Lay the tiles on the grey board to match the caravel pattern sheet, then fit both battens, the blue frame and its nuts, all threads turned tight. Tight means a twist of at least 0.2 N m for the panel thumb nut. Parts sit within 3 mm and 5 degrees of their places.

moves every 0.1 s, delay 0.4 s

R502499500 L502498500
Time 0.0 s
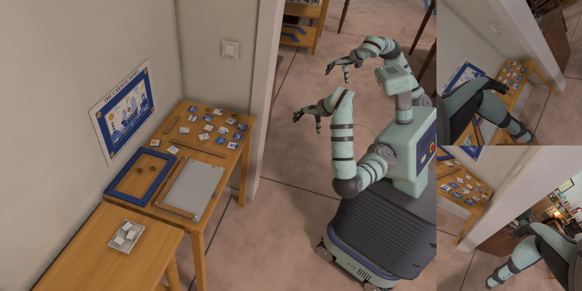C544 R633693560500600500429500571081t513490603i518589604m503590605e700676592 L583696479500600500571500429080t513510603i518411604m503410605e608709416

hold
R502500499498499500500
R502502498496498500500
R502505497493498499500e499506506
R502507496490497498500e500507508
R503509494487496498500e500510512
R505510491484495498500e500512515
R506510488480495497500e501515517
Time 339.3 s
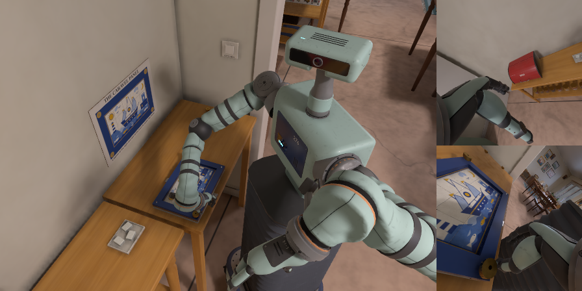C544 R484761427500600500567500574040t511517604i518570606m503571605e481699476 L515629304500600500595500531080t513510603i518411604m503410605e598626307

R508499516t509503501
R516499511t507508501
R519499501t502511501
R517499492t496512500
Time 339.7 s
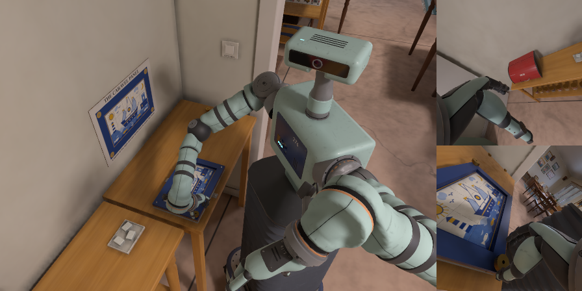C544 R478761427500600500567500574054t503504603i518570606m503571605e480699477 L514630303500600500595500531080t513510603i518411604m503410605e598625307

R510499485t494510500
R503499482t488507500
R494499485t486499501
R487499492t485490502
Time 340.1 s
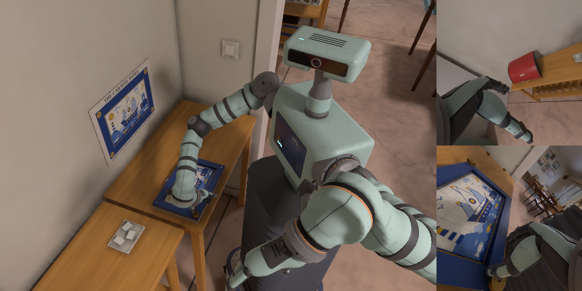C544 R482761432499600500567500574056t522501604i518570606m503571605e480699481 L514629304500600500595500531080t513510603i518411604m503410605e598626306

R485500500t484481502
R487500507t487473502e501502505
R493500512t491467502
R500500513t495463501
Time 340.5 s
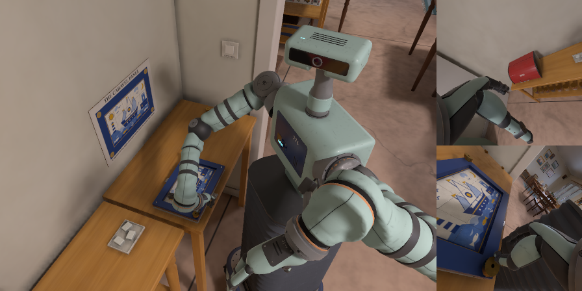C544 R483761427500600500568500574031t521527602i518570606m503571605e480699476 L515629304500600500595500531080t513510603i518411604m503410605e598626307

R509500508t498463499
R514501502t502466498
R514501492t503470497
R509501484t502474496
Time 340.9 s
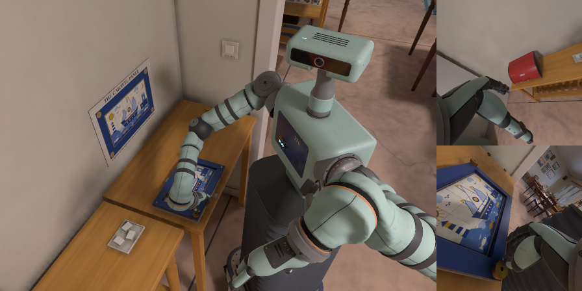C544 R479761430500600500567500574031t505527601i518570606m503571605e480699478 L515629303500600500595500531080t513510603i518411604m503410605e598625307

R500501481t498475495
R491501481t494476495
R483501488t498477495
R482500497t503496498
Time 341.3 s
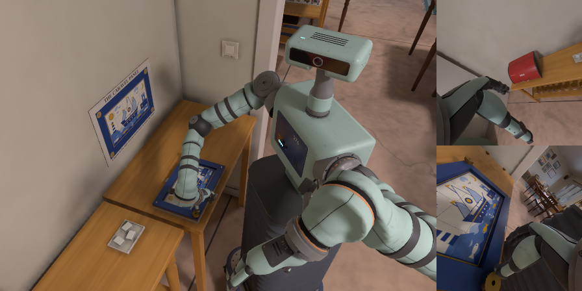C544 R483761433499600500567501574049t510509605i518570606m503571605e480699481 L515629304500600500595500531080t513510603i518411604m503410605e598625307

R485498498t503513502
R489497495t502516503
R495497495t501513502
hold
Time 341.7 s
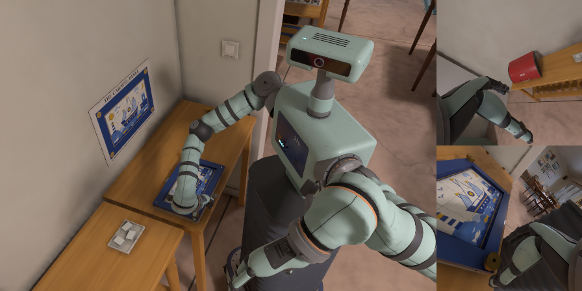C544 R481761426500600500567500574067t510491602i518570606m503571605e481699474 L515630303500600500595500531080t513510603i518411604m503410605e598625307

hold
hold
hold
hold
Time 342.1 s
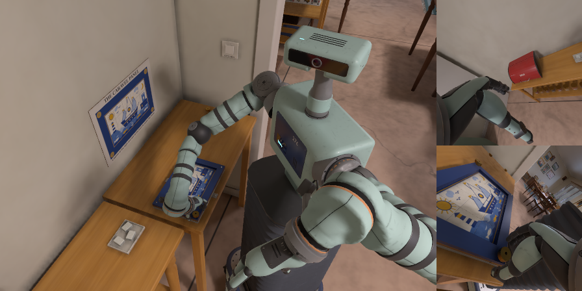C544 R476761424500600500567500574055t512503604i518570606m503571605e481698471 L514629303500600500595500531080t513510603i518411604m503410605e598626306

R500499502
R500499503
hold
hold
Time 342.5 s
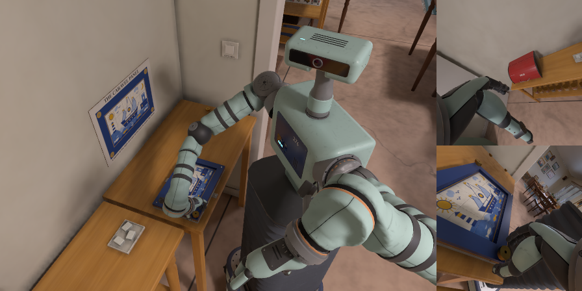C544 R476761423500600500567500574050t513507604i518570606m503571605e481698471 L514629303500600500595500531080t513510603i518411604m503410605e598625307

hold
R507500506
R511500511
R506500514
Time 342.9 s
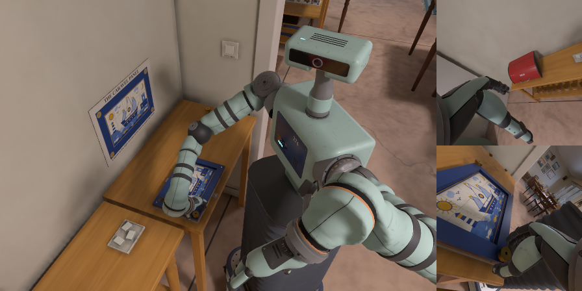C544 R476761424500600500567500574050t513507604i518570606m503571605e481698471 L514629303500600500595500531080t513510603i518411604m503410605e598626307

R500500516
R502499517t501504501
R508499517t502507501
R517499512t500509501e503506513
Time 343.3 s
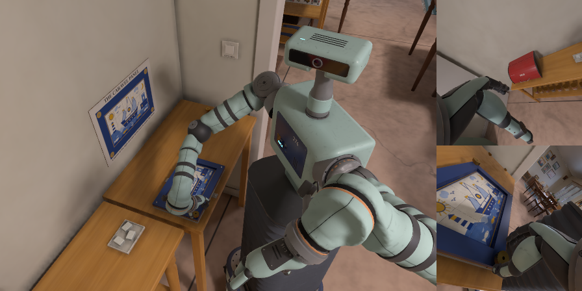C544 R478761427499600500567500574052t512506604i518570606m503571605e481698474 L514629303500600500595500531080t513510603i518411604m503410605e598625306

R523499504t498508500
R520499490
R512499479t498501500
R498499477t500498500
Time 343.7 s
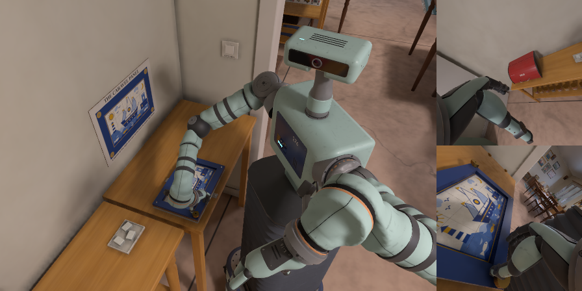C544 R479762432499600500567500574055t515503605i518570606m503571605e480699481 L514629303500600500595500531080t513510603i518411604m503410605e598626306

R485498480
R476498490t500498500
R473498499
R482498503
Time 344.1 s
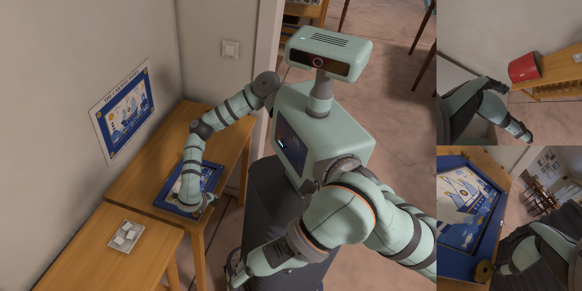C544 R487762427500600500567500574047t513511605i518570606m503571605e481701478 L515629303500600500595500531080t513510603i518411604m503410605e598626307

hold
hold
hold
hold
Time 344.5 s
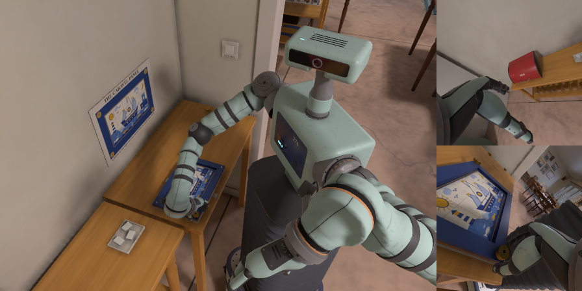C544 R476762423501600500567499574049t513509605i518570606m503571605e481698471 L514629303500600500595500531080t513510603i518411604m503410605e598625307

hold
R501500501t500504500i500496500m500495500
R501500500
R501500500t500504500i500496500m500495500
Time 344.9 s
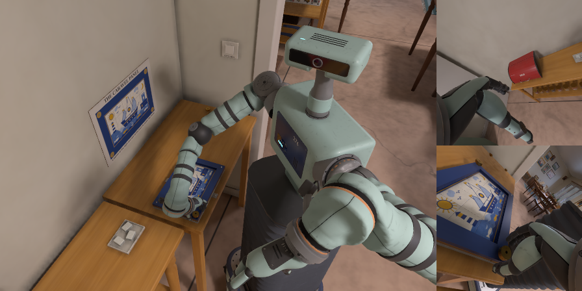C544 R476761423500600500567500574049t513509605i518570606m503571605e481698470 L514629303500600500595500531080t513510603i518411604m503410605e598626306

Rt500504500i500496500m500496500
Rm500498499
Rt501514497i500490498m500495498
Rt500503500i500496500m500497500
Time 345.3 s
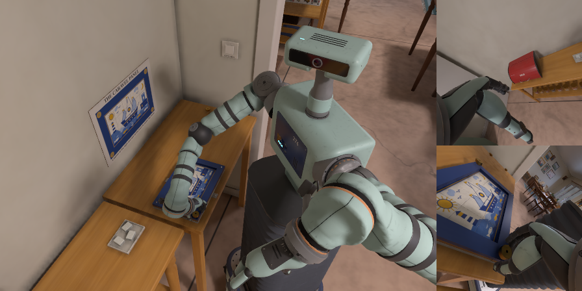C544 R476762423500600500567500574043t513511605i518567606m503566606e481698470 L514629303500600500595500531080t513510603i518411604m503410605e598625307

Rt500504500i500495500m500496501
Rt499501501i500497501m500497501
Rt500503500i500495500m500495500
Rt500504500i500495500m500495500
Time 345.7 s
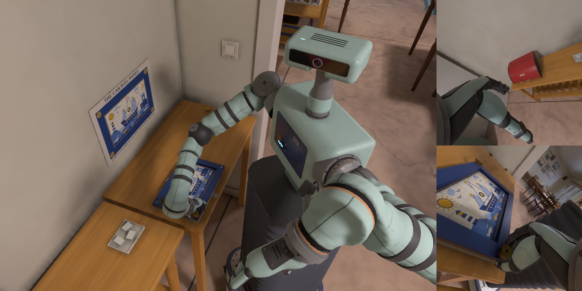C544 R476762423500600500567500574028t513520604i518559605m503562604e481699470 L514629303500600500595500531080t513510603i518411604m503410605e598626306

Rt500505500i500494500m500495500
Rt500499500i500499500m500495500
Rt500499500m500495500
Rt500507498i500493498m500499499
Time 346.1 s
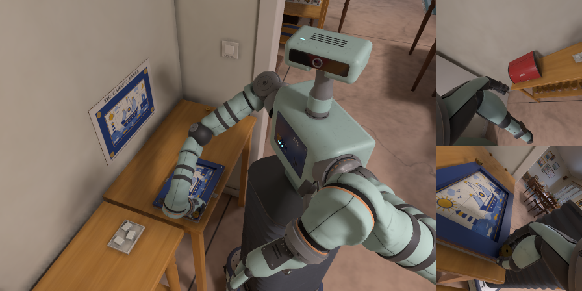C544 R476762423500600500567500574023t513521605i518556606m503557605e481699470 L514629303500600500595500531080t513510603i518411604m503410605e598625307

Rt501513497i500490497m500499498
R500499501499504500500t501511498i500492498
R501498501499523500500t500509498m500498499
R501498501500544500500
R501499501500554500500t501509498e503511528
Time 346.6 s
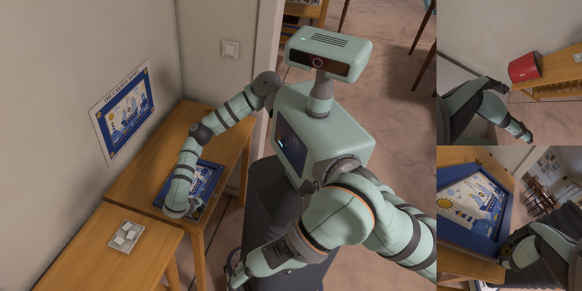C544 R476762423500600500567500574019t513522605i518554606m503554605e481699470 L514629303500600500595500531080t513510603i518411604m503410605e598625306

R501499501499555500500
R501499501499556500500t502510497i499491497
R501499500499555500500t502512497m500497499
R501499500499555500500t503512497i498491497
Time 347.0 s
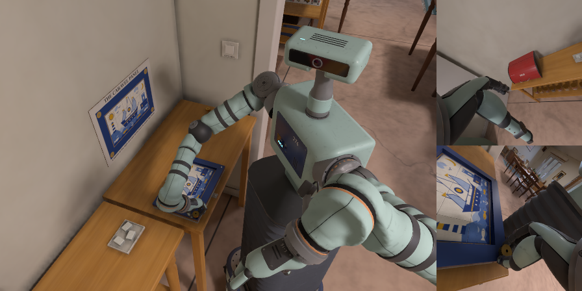C544 R476762423500600500588500547018t512523605i519554606m503554605e481699474 L514629303500600500595500531080t513510603i518411604m503410605e598625307

R500499500499556500500
R500499500499556500500
R500499500499555500500e529516534
R500499500499555500500
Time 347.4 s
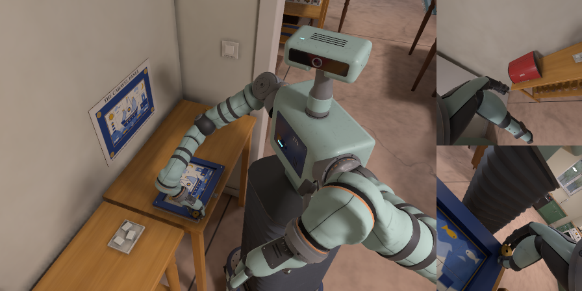C544 R476762423499600500589501455018t512523604i519553606m503553605e485706492 L514629303500600500595500531080t513510603i518411604m503410605e598626306

R500499500499555500500e538523517
R500499500499555500500
R500499500499556501500t507513497e552536489
R501499500499556501500
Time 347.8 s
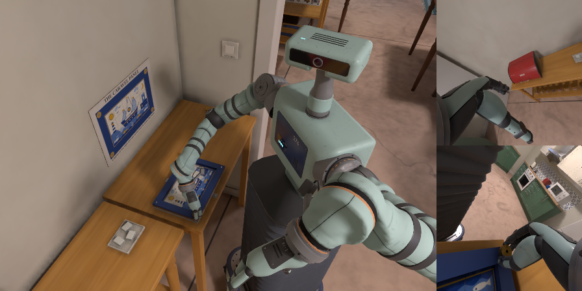C544 R476762423500600501526501403018t511523604i518554606m503553605e496712509 L515629303500600500595500531080t513510603i518411604m503410605e598625306

R502498500500553501500t511513497m500499500
R502498500501533501500
R501499499501512501500
hold
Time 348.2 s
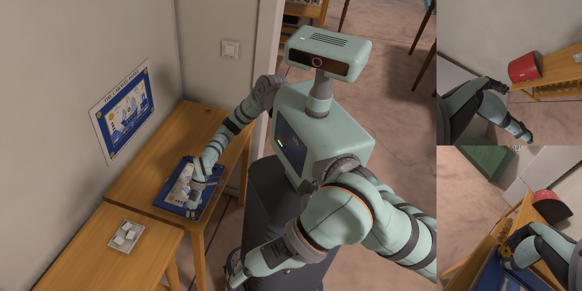C544 R475762423501600500445500416017t507523604i518553605m503552604e514724511 L514629303500600500595500531080t513510603i518411604m503410605e598625307

R502499499
Rt508510498i500493498
Rt503503500i500498500
Rt500499500i500501500m500501500
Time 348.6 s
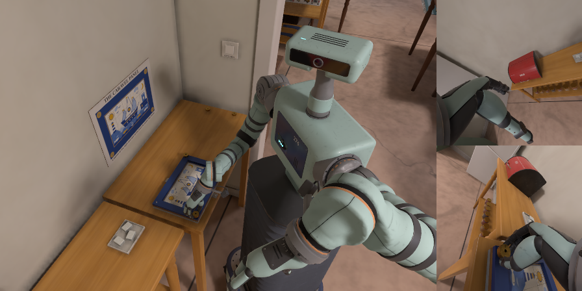C544 R475762423500600499417499445017t508523604i517553605m503552604e529732501 L514629303500600500595500531080t513510603i518411604m503410605e598625307

Rt500499500m500502500
Rt501498500i500502500m500503500
Rt501498500i500503500m500503500
Rt502495500i500506500m500506501
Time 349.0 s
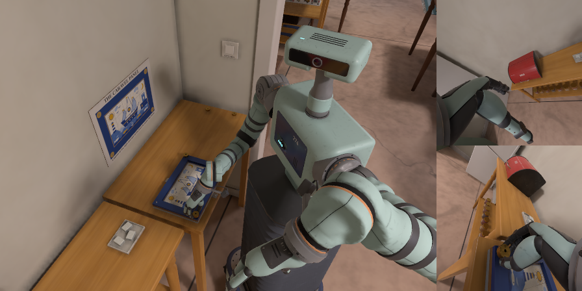C544 R475762423499600499417499445018t507522604i518554606m503551604e529732501 L514629303500600500595500531080t513510603i518411604m503410605e598625307

Rt504494500i500507500m500508501
Rt504496500
Rt503499500m500504500
Rm500502500
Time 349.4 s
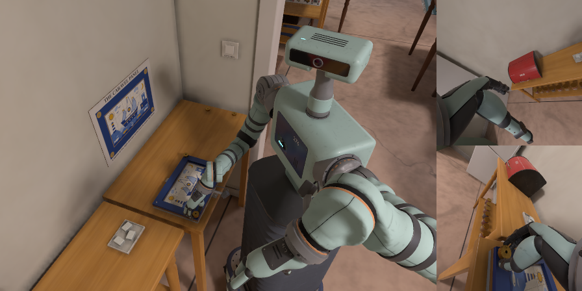C544 R476762423500600500417499445024t507519604i518557606m503555604e529732500 L514629303500600500595500531080t513510603i518411604m503410605e598625307

hold
R501499501500496500500t501500500
R501499501500476500500
R501499501500454500500
R500499502500445500500
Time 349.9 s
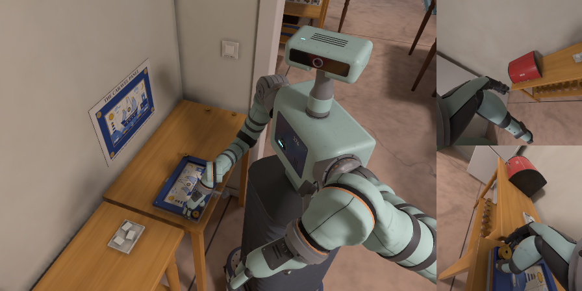C544 R476762423500600500417500444035t512515604i518563606m503562605e529733500 L514629303500600500595500531080t513510603i518411604m503410605e598625307

R499498503500443499500e443460519
R499498503500443499500
R500498501499447499500e460472491
R500497500499467499500
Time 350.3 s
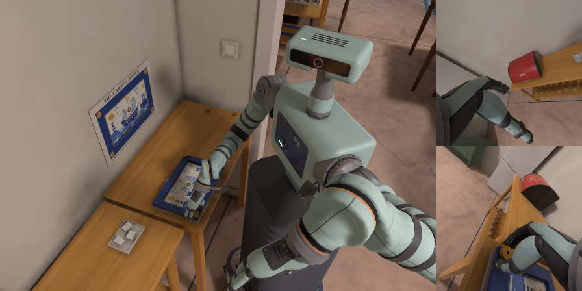C544 R476762422499600500433500425035t512515604i518563606m503563605e519727508 L515629303500600500595500531080t513510603i518411604m503410605e598625307

R500497501499488499500
hold
hold
Rt500503500i500496500m500497500
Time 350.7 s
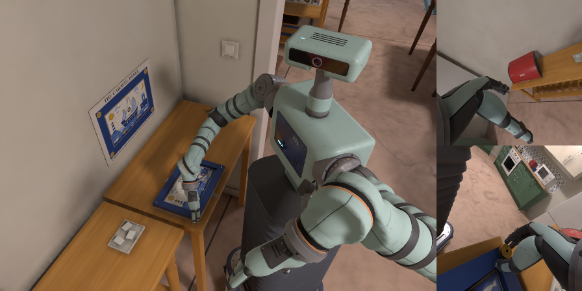C544 R476762423499600500521501402035t513515604i518563606m503563605e497712511 L514629303500600500595500531080t513510603i518411604m503410605e598625307

Rt500505500i500493500m500495500
Rm500495500
Rt500504500i500493500m500495500
Rt500504500i500493500m500495500
